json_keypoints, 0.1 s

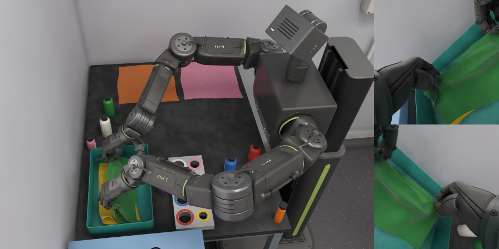R 633 36 71, 3 0 -100, 100 0 3, 0, tips 15 47 98, 17 56 105, 4 56 104, -10 49 101, -24 55 92. L 632 192 70, 3 0 -100, -100 0 -3, 0, tips 14 -43 101, 18 -54 106, 4 -55 104, -11 -50 102, -24 -51 91. Base. Camera 505 853 1107, -10 -68 -73, -99 12 3
{"right": {"points": [629.0, 36.3, 190.5, 622.6, 36.1, 70.2, 642.6, 36.1, 70.8], "thumb": [15.2, 47.4, 97.8], "index": [17.5, 56.5, 105.0], "middle": [3.8, 56.4, 104.4], "ring": [-10.5, 49.5, 101.2], "little": [-23.6, 54.5, 91.9]}, "left": {"points": [627.7, 191.9, 189.9, 621.9, 191.8, 69.6, 641.9, 191.9, 70.3], "thumb": [14.4, -42.5, 100.7], "index": [18.4, -53.7, 105.8], "middle": [4.0, -54.7, 103.9], "ring": [-10.8, -49.9, 102.3], "little": [-23.5, -51.1, 91.4]}, "base": [0.0, 0.0, 0.000]}

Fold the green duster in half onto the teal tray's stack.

{"right": {"points": [637.5, 35.9, 177.5, 634.1, 36.3, 57.1, 654.1, 36.4, 58.2], "thumb": [17.3, 63.9, 86.6], "index": [16.9, 36.7, 97.6], "middle": [3.8, 48.8, 102.3], "ring": [-10.4, 48.4, 100.3]}, "left": {"points": [637.2, 192.2, 176.9, 633.3, 191.9, 56.5, 653.3, 191.9, 57.5], "thumb": [17.8, -65.6, 85.4], "index": [16.6, -31.2, 96.5], "middle": [4.1, -48.9, 101.8], "ring": [-10.6, -49.0, 101.6]}, "base": [0.1, 0.0, 0.000]}
